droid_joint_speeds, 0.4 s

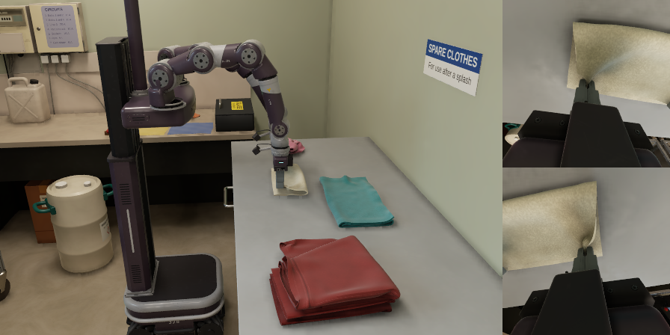R joints 14 67 5 93 0 15 -9, 458 -293 833, 0 0 -100, -9 -100 0, 4. L joints -35 80 1 63 0 37 31, 476 -104 832, 0 1 -100, -8 -100 -1, 4. Torso joints 812. Base. Camera 224 -1796 1534, 8 92 -38, 100 -9 -2

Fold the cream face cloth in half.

[0.01, -0.04, 0.06, 0.09, -0.01, -0.11, 0.00, 0.97, -0.03, -0.07, 0.06, 0.13, 0.00, -0.12, 0.03, 0.96, 0.000, 0.000, 0.000, 0.000]
